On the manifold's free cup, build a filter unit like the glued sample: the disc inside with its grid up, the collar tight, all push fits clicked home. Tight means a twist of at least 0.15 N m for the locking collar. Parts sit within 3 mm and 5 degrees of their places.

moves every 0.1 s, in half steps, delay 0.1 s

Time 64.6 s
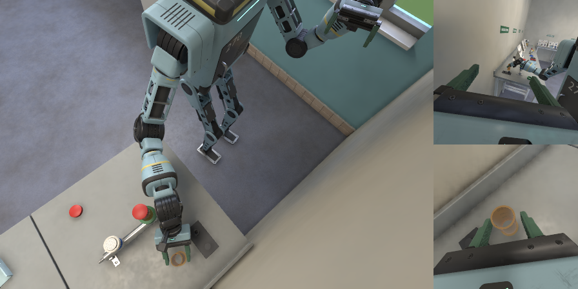C566 R466728238510569429401499486062e436698350 L596631393445507417417509555110e592694455

hold
hold
R500500500500500500475
hold
hold
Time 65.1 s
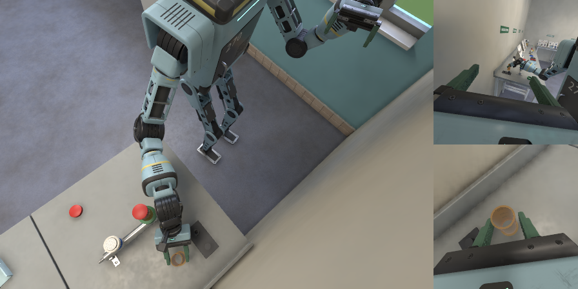C566 R466728238510569429401499485040e436698350 L596631393445507417417509555110e592694455

hold
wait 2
R500478500e501500499
R501454501
R505428506
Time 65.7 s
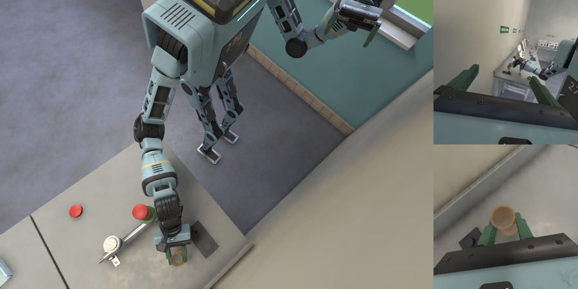C566 R466725238510569429401499486039e435698349 L596631393445507417417509555110e592694455

R509410513
R512400519
R515398525
R512398527
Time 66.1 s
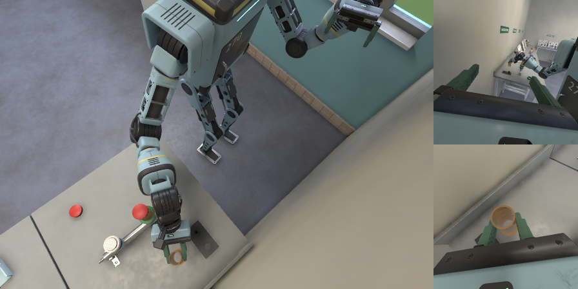C566 R468706241510569428401499486039e432694346 L596631393445507417417509556110e592694455

R506396527
R499398525e496474472
R488396522
R475400520
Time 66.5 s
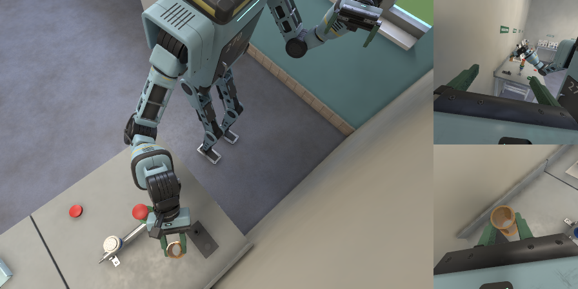C566 R469683247510569428401499486039e431688340 L596631393445507417417509556110e592694455

R461404517
R443416512e464452484
R428426507e461456493
R414444503500502500500e473474500
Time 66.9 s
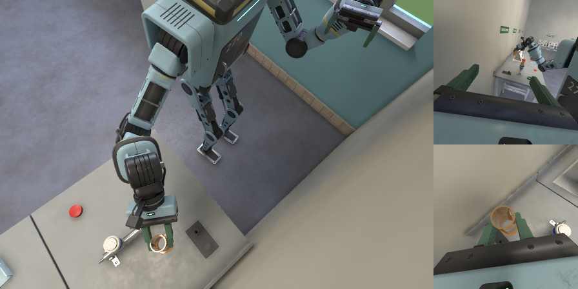C566 R461666250510569428401499486039e426681336 L596631393445506417417509556110e592694455

R404464504
R399490509
R399512514
R408538525
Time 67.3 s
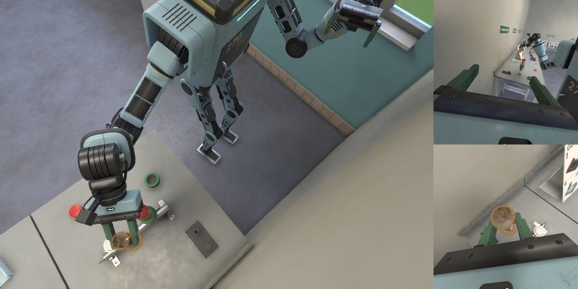C566 R438658252509569428401500487039e421679340 L596631393445506417417509555110e592694455

R424558535
R444576543
R465584548
R484588545
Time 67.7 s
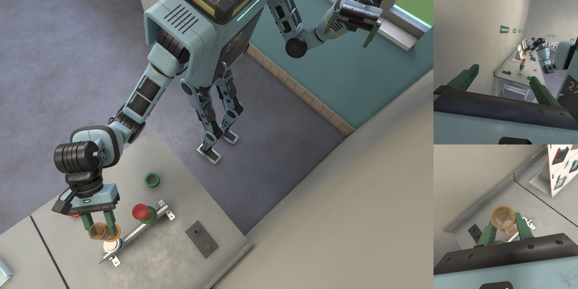C566 R423671260509569429401500487039e421691353 L596631393445507417417509556110e592694455

R496586539
R502570526
R502552514e521528532
R503532506
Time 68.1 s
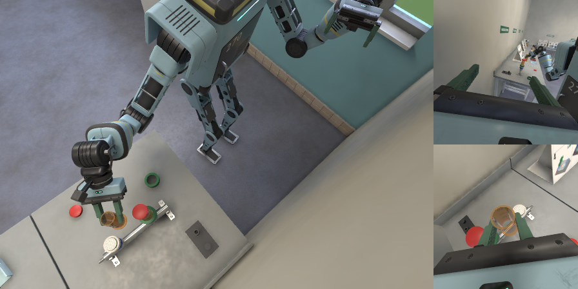C566 R422688267509569428401499487039e425700365 L596631393445507417417509555110e592694455

R503518503
hold
R500502500
hold
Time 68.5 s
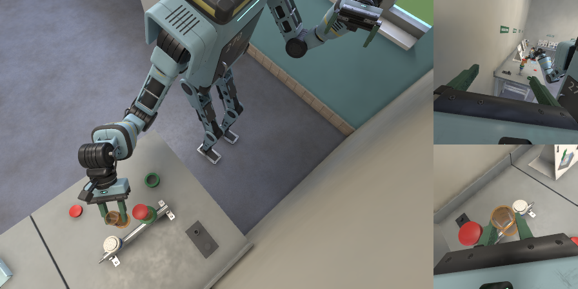C566 R422691268509569429401500487039e426701366 L596631393445507417417509555110e592694455

hold
hold
R491500484
R483500467
R477500451
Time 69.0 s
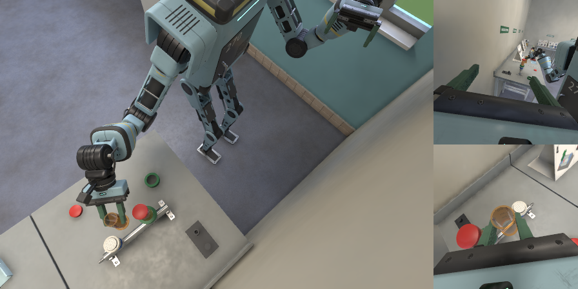C566 R421691264509569429401500487039e425699364 L596631393445506417417509555110e592694455

R472502446
R472504449
R476506457
R483510467
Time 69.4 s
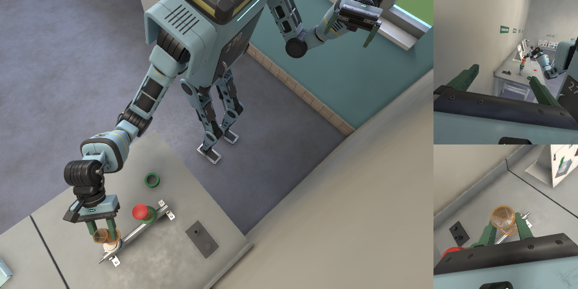C566 R415692254509570429401500486039e423694357 L596631393445507417417509555110e592694455

R490516477499500499500
R495518488
R499516496
R500516500500502500500
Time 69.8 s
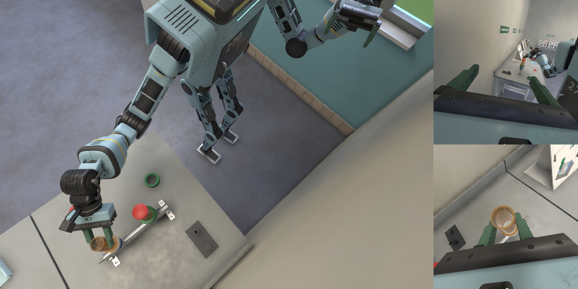C566 R414696250510569428401500486039e423694356 L596631393445507417417509555110e592694455

R500514500e510508502
R500508500
hold
hold
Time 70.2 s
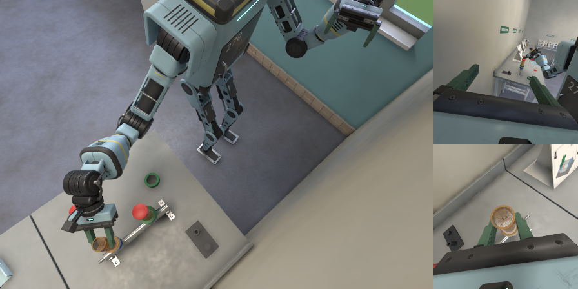C566 R414698250509569428401500487039e425695356 L596631393445507417417509555110e592694455

hold
hold
R500502500500500500522
hold
hold
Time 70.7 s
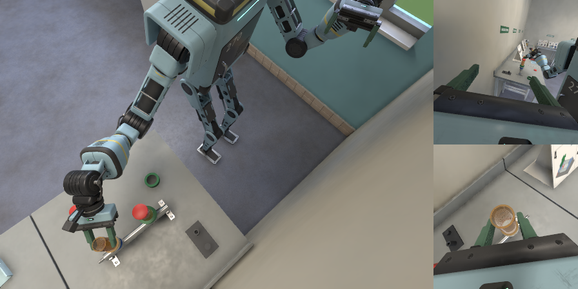C566 R414698250509569428401500487061e425695356 L596631393445507417417509555110e592694455

hold
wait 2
R498488518500498500500
R500480541503494500500
R503488568503490500500
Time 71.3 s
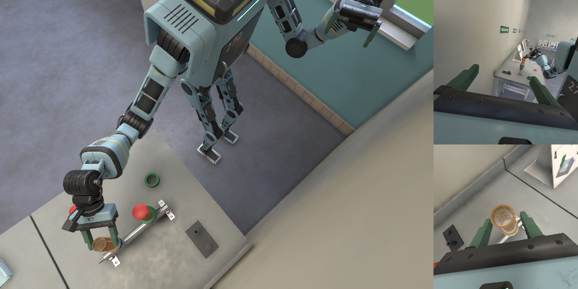C566 R414697252510569428401500487061e424695357 L596631393445507417417509555110e592694455

R509502587503486500506
R514518598506484500500e503530574
R520528601506482500507e508530577
R523536601506480500500e511528585
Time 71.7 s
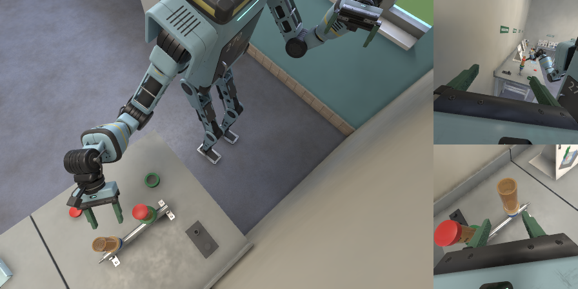C566 R416697272517571432403500476074e424701373 L596631393445507417417509555110e592694455

R523540601506480503507e512522587
R523542599506480503500
R524546597506480500500
R524550597506478500500
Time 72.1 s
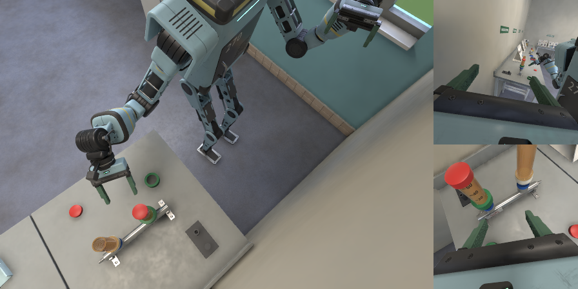C566 R420705290524574437407500464081e426705387 L596631393445507417417509556110e593694455

R524552594507478502500e529506588
R525552586506480503500e532504579
R525552575504482502500e531500572
R522548553504486502500e526500552
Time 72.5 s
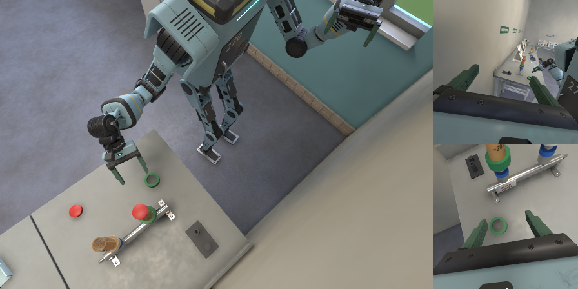C566 R426717313533577445414500449081e433706410 L596631393445507417417509555110e592695455

R517538530503488500500
R511528512503492500500
R507516502
R503506497
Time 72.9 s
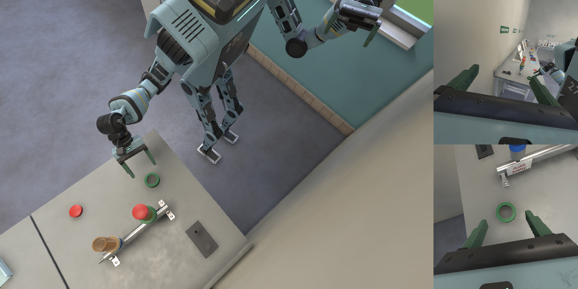C566 R429724318537578449418501443081e436706414 L596631393445507417417509555110e593694455

hold
hold
hold
hold
R506512492
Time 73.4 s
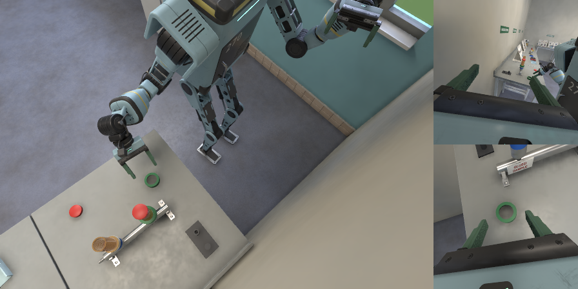C566 R430724318537578449418501443081e436706414 L596631393445507417417509555110e593694455

R511528485
R516538479
R517542477500500503500
R515538478
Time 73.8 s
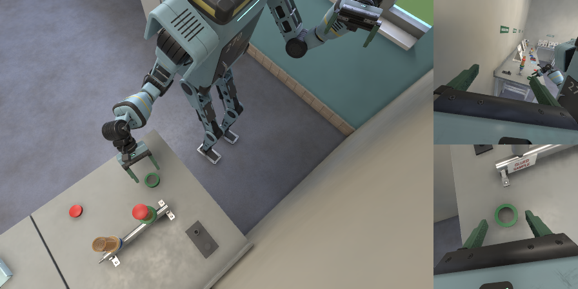C566 R433732314536578449418501443081e439708412 L596631393445507417417509555110e593694455

R512528484e518510487
R509520489
R506516492
R503510494
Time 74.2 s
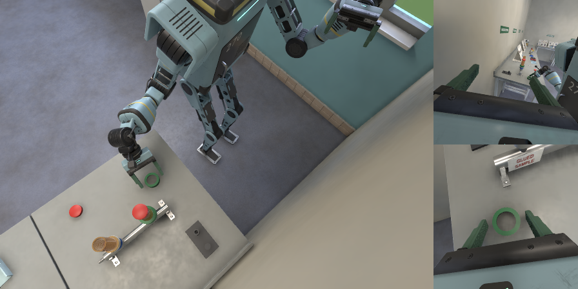C566 R435737311536578449418500442081e441709410 L596631393445507417417509555110e592694455

hold
hold
hold
R499500501500500500474
hold
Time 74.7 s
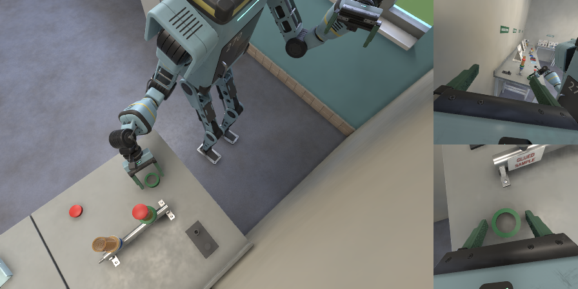C566 R435737311536578449418500442079e441710409 L596631393445507417417509555110e592694455

R500500500
hold
hold
hold
R499478499
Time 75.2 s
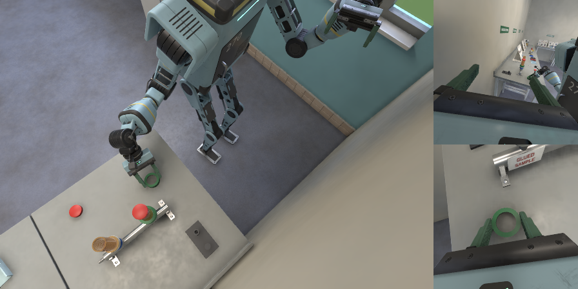C566 R435737311536578449418500442058e441710409 L596631393445507417417509555110e592694455

R496454490499502499500
R484436471500506500500
R475426452500508500500e461496440
R467420441500512500500e458492425
